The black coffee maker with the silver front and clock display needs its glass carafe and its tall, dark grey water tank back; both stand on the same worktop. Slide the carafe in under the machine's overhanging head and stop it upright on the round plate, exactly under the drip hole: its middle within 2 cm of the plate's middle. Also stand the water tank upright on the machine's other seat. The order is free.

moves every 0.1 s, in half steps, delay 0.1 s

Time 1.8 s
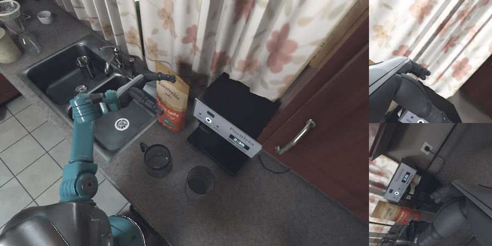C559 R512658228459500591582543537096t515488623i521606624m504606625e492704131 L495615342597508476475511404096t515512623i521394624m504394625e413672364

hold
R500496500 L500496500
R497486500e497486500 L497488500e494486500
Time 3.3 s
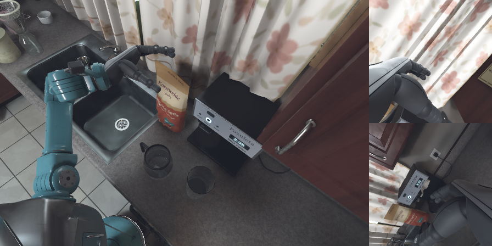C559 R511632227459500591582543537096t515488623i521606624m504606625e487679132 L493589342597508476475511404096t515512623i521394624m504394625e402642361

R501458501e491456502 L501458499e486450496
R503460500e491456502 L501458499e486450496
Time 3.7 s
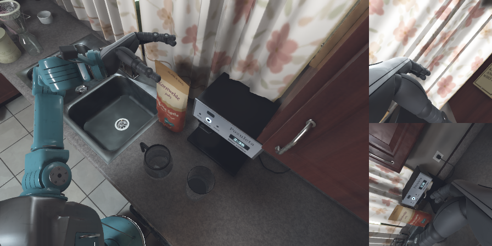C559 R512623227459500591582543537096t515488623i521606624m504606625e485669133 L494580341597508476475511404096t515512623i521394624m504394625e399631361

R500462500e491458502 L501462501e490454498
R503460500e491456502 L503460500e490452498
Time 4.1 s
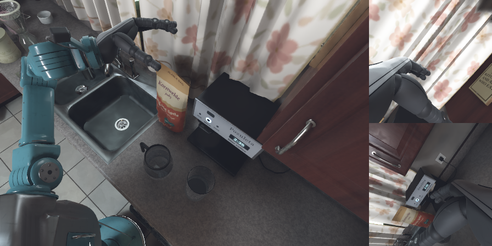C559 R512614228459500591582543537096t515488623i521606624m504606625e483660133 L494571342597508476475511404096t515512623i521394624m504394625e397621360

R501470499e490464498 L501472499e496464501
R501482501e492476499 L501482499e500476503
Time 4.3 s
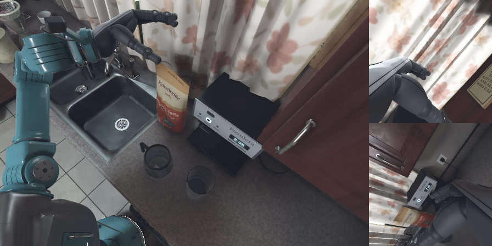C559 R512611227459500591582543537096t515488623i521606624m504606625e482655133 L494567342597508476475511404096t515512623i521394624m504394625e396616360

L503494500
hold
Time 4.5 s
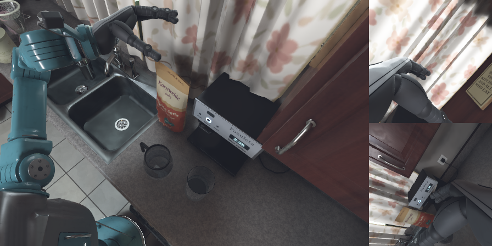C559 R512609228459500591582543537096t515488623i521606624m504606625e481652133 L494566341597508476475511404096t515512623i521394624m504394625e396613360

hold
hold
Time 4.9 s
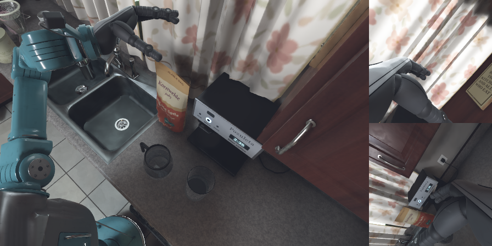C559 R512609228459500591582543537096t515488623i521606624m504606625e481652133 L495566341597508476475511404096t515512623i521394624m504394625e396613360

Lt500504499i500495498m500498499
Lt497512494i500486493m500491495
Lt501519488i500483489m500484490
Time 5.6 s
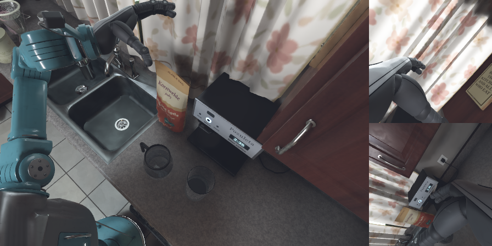C559 R512609228459500591582543537096t515488623i521606624m504606625e481652133 L495566342597508476475511404096t516533609i521374610m504376613e396613360

Lt499501499
Lt500501499m500499499
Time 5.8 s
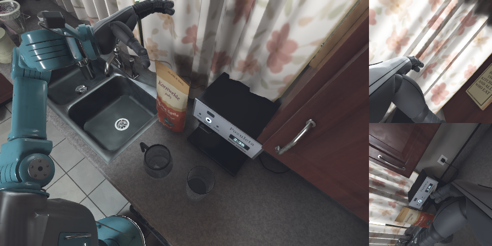C559 R512609228459500591582543537096t515488623i521606624m504606625e481652133 L495566342597508476475511404096t515536607i521371607m504371609e396613360

Le492494497
Le482486492
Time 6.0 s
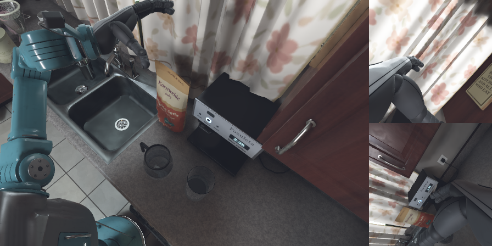C559 R512609228459500591582543537096t515488623i521606624m504606625e481652133 L495566342597508476475511404096t514536607i521371607m504370608e396613360

L500500500t500498501i500501501m500502501e479484492
L507516502t500493506i500507506m500507506e496504501
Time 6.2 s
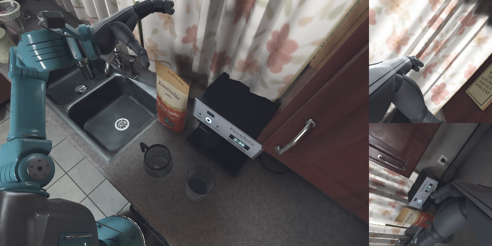C559 R512609228459500591582543537096t515488623i521606624m504606625e481652133 L495566342597508476475511404096t515537607i521371607m504370608e394611359

L518538503500502497500t500490509e515534514
L534564502500504497500t500493505i500505503m500502501
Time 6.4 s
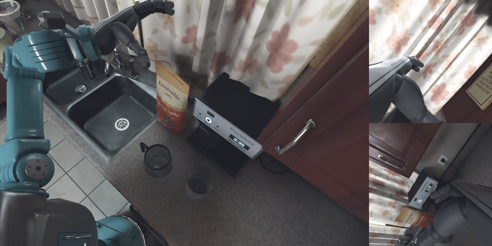C559 R512609227459500591582543537096t515488623i521606624m504606625e481652133 L495567342597508476475511404096t515535608i521372609m504372610e393611359

R503500500 L543580500500504497500t500501500i500502502m500502502
L549592495499504496500t501500500i500504504m500504504
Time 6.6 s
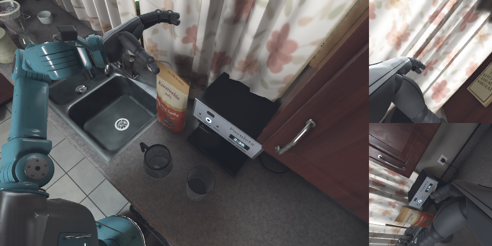C559 R512609228459500591582543537096t515488623i521606624m504606625e481652133 L498574342597507475474512404096t515528614i521377613m504376613e397617362

L555596489499502496500t500499500i500503503m500504504
L562598485497498497500t500497501i500504502m500504503
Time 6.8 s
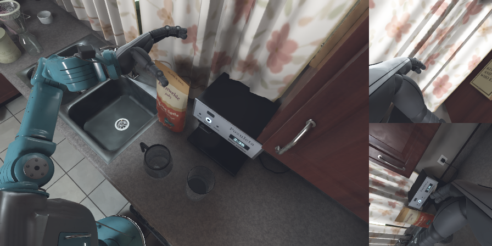C559 R512609227459500591583543537096t515488623i521606624m504606625e481652133 L503583341596505473473512405096t515530613i521378614m504377614e406631364

L559596482496494498500t500497502i500502501
L554594476494492500500t500498501
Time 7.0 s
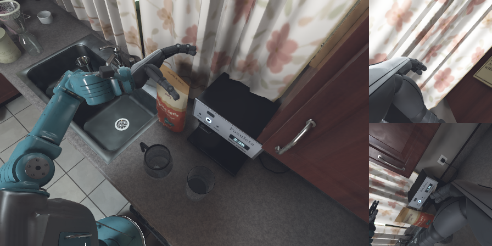C559 R513609228459500591582543537096t515488623i521606624m504606625e481652133 L510594340596504474473511404096t515528613i521381616m504379616e414642364

L553596472494490500500t500499501
L550598466494486502500t500499501i500502501m500502501e561570470
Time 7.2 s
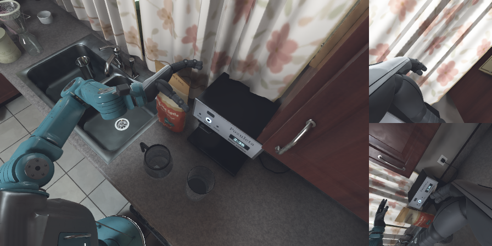C559 R512609227459500591583543537096t515488623i521606624m504606625e481652133 L516603338597503476476510403096t515526615i521381616m504380617e419648362

L542596460494484502500t500501499i500499500m500500501e562570461
L530594452494484502500t500499500i500499500m500499500e560572453
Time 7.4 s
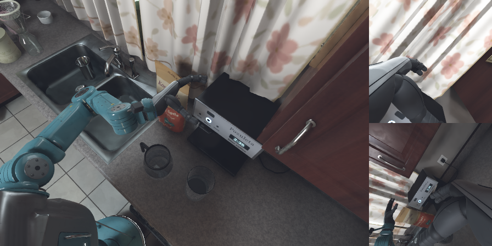C559 R512609228459500591582543537096t515488623i521606624m504606625e481652133 L521614334598503481481507402096t515525615i521382616m504381617e425656359

L522598446493482504500t499500500m500499500e554574447
L512598444494480505500t500500501e548570442
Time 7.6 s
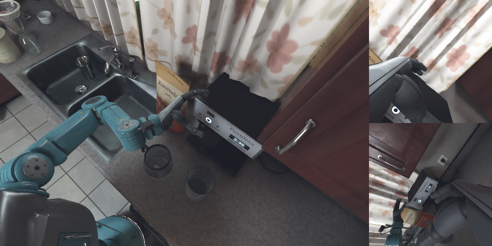C559 R512609227459500591582543537096t515488623i521606624m504606625e481652133 L525624330599503487486505401096t515525615i521381616m504381618e432664354

R500500500 L504596444493480507500e538568437
L494594442493482507500e528580422
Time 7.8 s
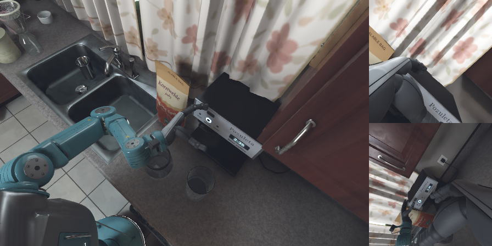C559 R512609227459500591582543537096t515488623i521606624m504606625e481652133 L526635324600505494494502400096t515525616i521381616m504380618e437671348

L488594441491482508500e514596405
L482596441492480509500e500600388
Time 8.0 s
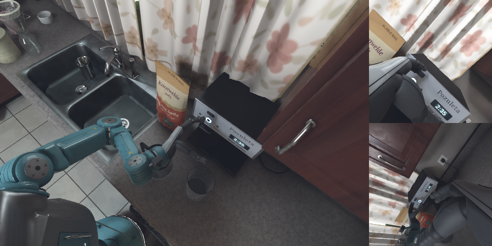C559 R512609227459500591582543537096t515488623i521606624m504606625e481652133 L526645318600507500500499400096t515525616i521381616m504380618e440680340

L481594442492480509500e485592380
L478594442494480511500e470582375
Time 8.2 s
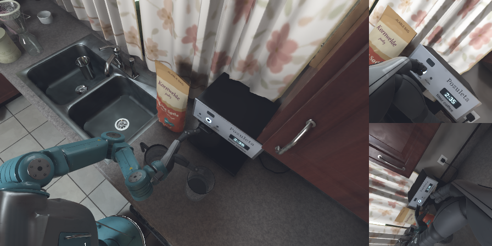C559 R512609227459500591582543537096t515488623i521606624m504606625e481652133 L524655312599510507507496400096t515525616i521381616m504380618e440690329

L477594443493480514500e461568374
L476594446495480515500e463546397
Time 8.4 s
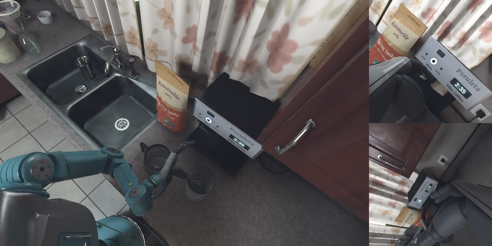C559 R512609227459500591582543537096t515488623i521606624m504606625e481652133 L522666306598515514515494401096t515525616i521381616m504380618e437699315

L478594450498480515500e472526426
L480590459500480516500e481516448
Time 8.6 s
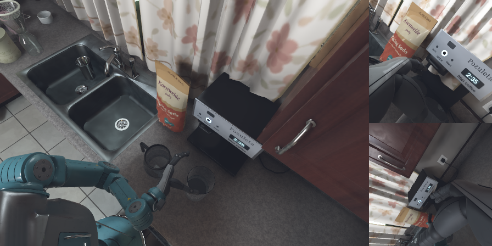C559 R512609227459500591582543537096t515488623i521606624m504606625e481652133 L519676300596521521522493403096t515525616i521381616m504380618e433705304

L484584466502482514500e486510457
L486574475502486514500e488508465
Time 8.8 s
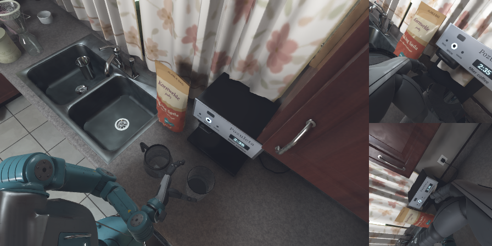C559 R512609227459500591582543537096t515488623i521606624m504606625e481652133 L517686296593526528530495405096t515525616i521381616m504380618e431706298

L488560481501488513500e490506474
L489546488501490510500
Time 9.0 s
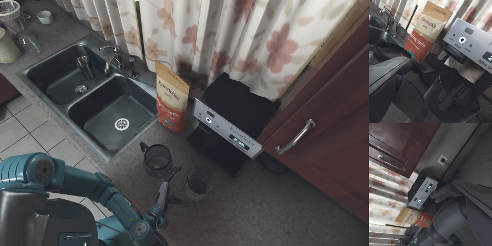C559 R512609227459500591582543537096t515488623i521606624m504606625e481652133 L515694293590530533535497407096t515525616i521381616m504380618e429707294

L492534491500494506500
L496518496500498503500
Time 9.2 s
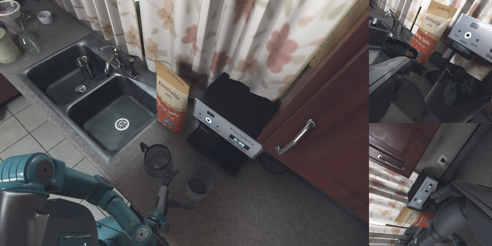C559 R512609227459500591582543537096t515488623i521606624m504606625e481652133 L514699292587533537539499408096t515525616i521381616m504380618e429708292

L499506499
hold
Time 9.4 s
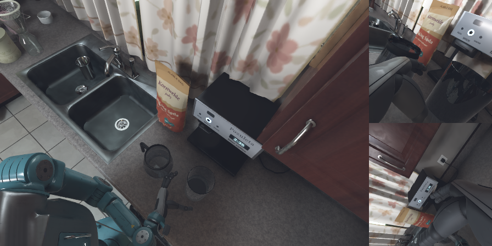C559 R512609227459500591582543537096t515488623i521606624m504606625e481652133 L513702291586534538540500408096t515525616i521381616m504380618e428708291

hold
L519506510
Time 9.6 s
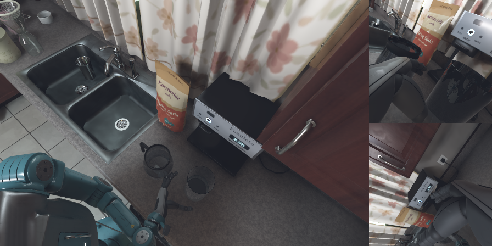C559 R512609227459500591582543537096t515488623i521606624m504606625e481652133 L513702291586534538540500408096t515525616i521381616m504380618e428708291

L537514521
L547516526
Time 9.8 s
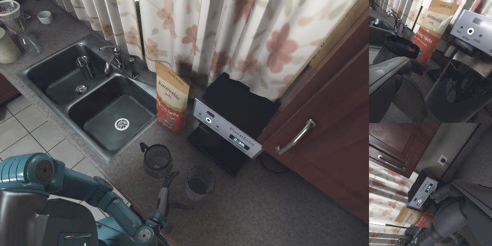C559 R512609227459500591582543537096t515488623i521606624m504606625e481652133 L516703293586534538540500408096t515525616i521381616m504380618e429708291

L547512523
L545508521
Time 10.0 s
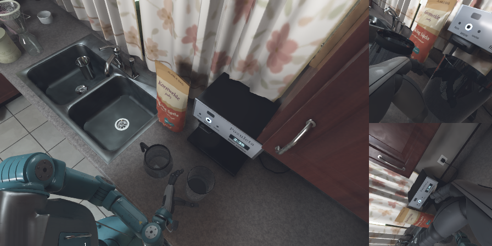C559 R512609228459500591582543537096t515488623i521606624m504606625e481652133 L521705295586534538540500408096t515525616i521381616m504380618e431707291

L541504520t500498501i500505503m500504502
L534502515t500494503i500504502m500502501e527488506
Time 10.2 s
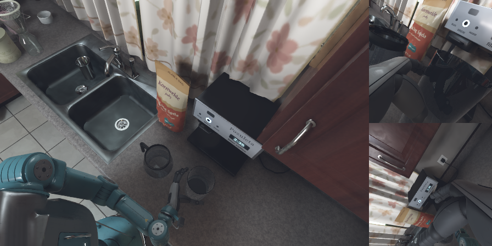C559 R512609227459500591582543537096t515488623i521606624m504606625e481652133 L525705298586534538540500408096t515525616i521381616m504380618e434706291

L526500512t500489504i500509504m500505501
L514500507t500498501i500502501m500503502
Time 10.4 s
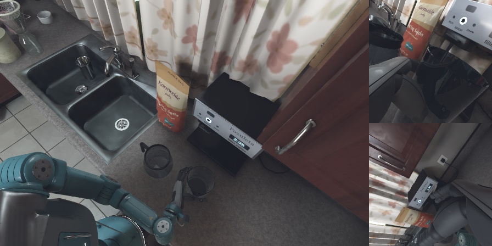C559 R512609227459500591582543537096t515488623i521606624m504606625e481652133 L529705299586534538540500408096t515522618i521385618m504383619e437705292

Lt500498501i500503502m500502501
Lt500500499
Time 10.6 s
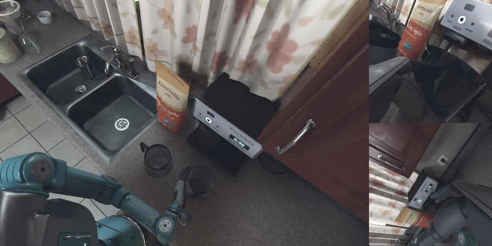C559 R512609227459500591582543537096t515488623i521606624m504606625e481652133 L530705299586534538540500408096t515519619i521387620m504385620e438704292

Lt500497501i500504502m500502501
hold
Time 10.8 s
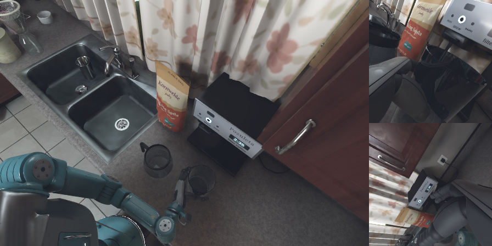C559 R512609227459500591582543537096t515488623i521606624m504606625e481652133 L530705300586534538540500408096t515519619i521388621m504385620e438704292

Lt501502500i500497499m500500501
L501500501t501504498i500503502m500503502
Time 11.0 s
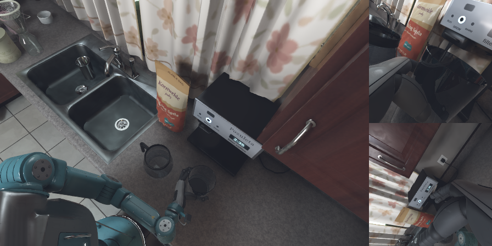C559 R512609227459500591582543537096t515488623i521606624m504606625e481652133 L530705299586534538540500408096t514517619i521390622m504387621e438704292

Li500508504m500509504
Li500513504m500512504
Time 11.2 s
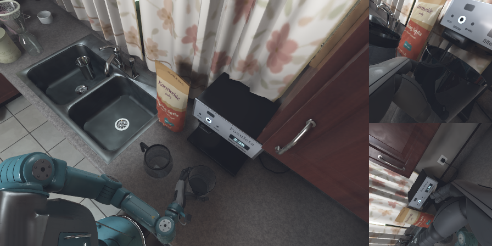C559 R512609227459500591582543537096t515488623i521606624m504606625e481652133 L530705300586534538540500408096t515520618i521390622m504388622e438704292

Lt500501500i501500500m500511503
Lt500501500i500496498m500510501
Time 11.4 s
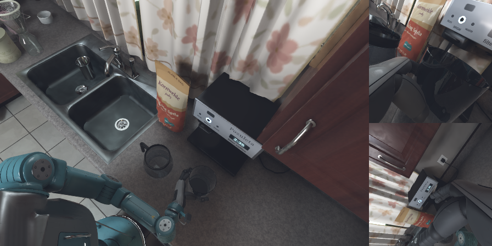C559 R512609228459500591582543537096t515488623i521606624m504606625e481652133 L530705300586534538540500408096t515521617i521397625m504396625e438704292

Lm500512500
Lt500494502i500512503m500501500
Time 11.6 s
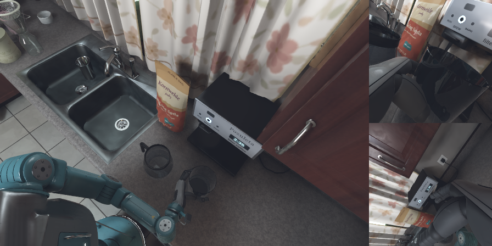C559 R512609227459500591582543537096t515488623i521606624m504606625e481652133 L530705300586534538540500408096t515522617i521392623m504401625e438704292

Lt500493503m500498500
Li500512503m500498500
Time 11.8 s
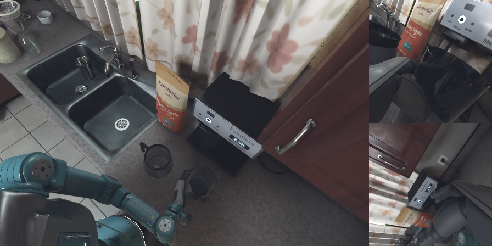C559 R512609227459500591582543537096t515488623i521606624m504606625e481652133 L530705300586534538540500408096t515520618i521398625m504402625e438704292

Lt501496501m500501500
Lt501498501
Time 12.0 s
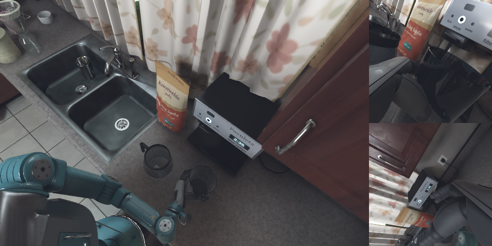C559 R512609227459500591582543537096t515488623i521606624m504606625e481652133 L530705300586534538540500408096t514517620i521401625m504401625e438704292

Li499506501
Lt501497501i499507501
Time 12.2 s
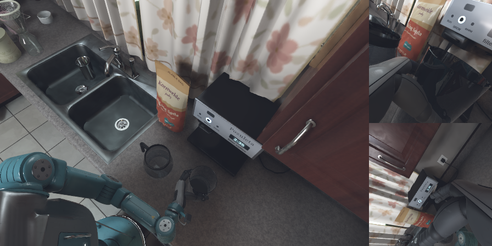C559 R512609227459500591582543537096t515488623i521606624m504606625e481652133 L530705300586534538540500408096t515517620i521401625m504402625e438704292

Lt501495501m500501500
hold
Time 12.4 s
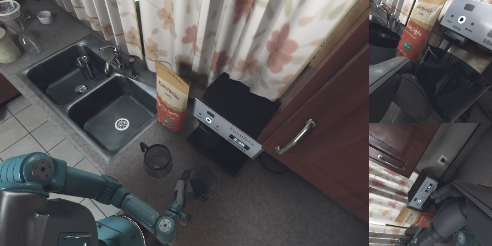C559 R512609227459500591582543537096t515488623i521606624m504606625e481652133 L530705300586534538540500408096t515516620i521402625m504402625e438704292

Lt500494502i500508502m500502500
hold
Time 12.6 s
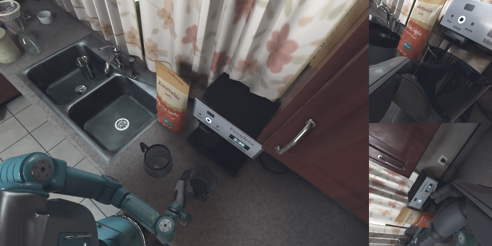C559 R512609227459500591582543537096t515488623i521606624m504606625e481652133 L530705300586534538540500408096t515515620i521401625m504402625e438704292

Lt500493502i500510502m500503500
Lt500493502i500512502
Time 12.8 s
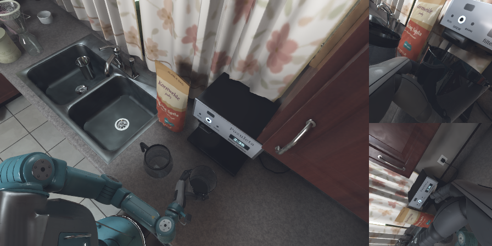C559 R512609227459500591582543537096t515488623i521606624m504606625e481652133 L530705300586534538540500408096t515515621i521400625m504402625e438704292

Lt500492502i499513502m500504500
L501492501
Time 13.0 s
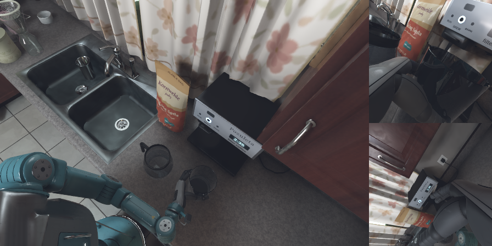C559 R512609227459500591582543537096t515488623i521606624m504606625e481652133 L530705300586534538540500408096t515514621i521401625m504402625e438704292

L508474503t500490502i499514502m500505500
L516456510501500499500i500515502
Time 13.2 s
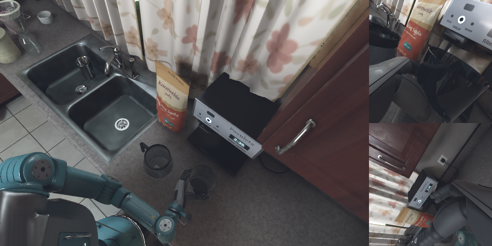C559 R512609227459500591582543537096t515488623i521606624m504606625e481652133 L530705300586534538540500408096t514514621i520401625m504402625e438704292

L527444516502500496500t503490502i500517502m501507501
L540444521502498493500
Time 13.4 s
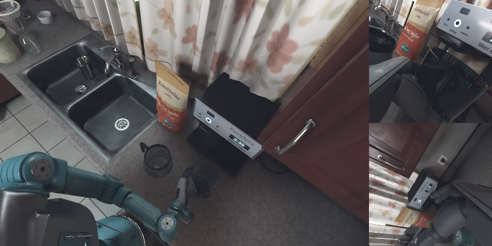C559 R512609228459500591582543537096t515488623i521606624m504606625e481652133 L533700301586534538540500408096t513513621i520400625m503401625e440703293

L552458523502492493500t503488502i500518502
L558480521502486496500t503487502i500519502m501508500
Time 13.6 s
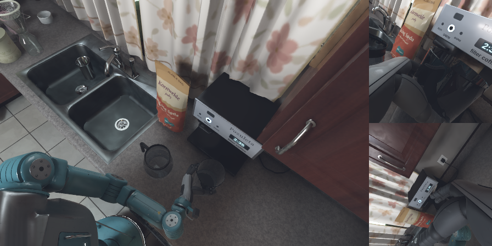C559 R512609228459500591582543537096t515488623i521606624m504606625e481652133 L537694304587531539541500409096t514513621i520401625m504401626e444701293

L553498512501484499500
L539508505501484499500t502486502i500520502m500509500e548464479
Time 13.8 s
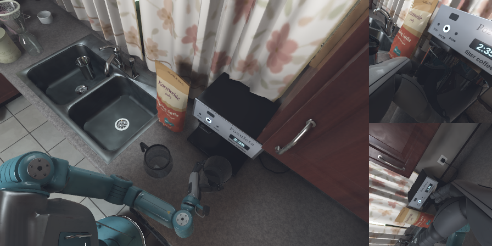C559 R512609228459500591582543537096t515488623i521606624m504606625e481652133 L544693306584530545547500412096t514513621i521401625m504401626e450697291

L528508502500488500500t502485502i500521502m500510500e541466486
L518504500500492500500t502484502i500522502e527474492
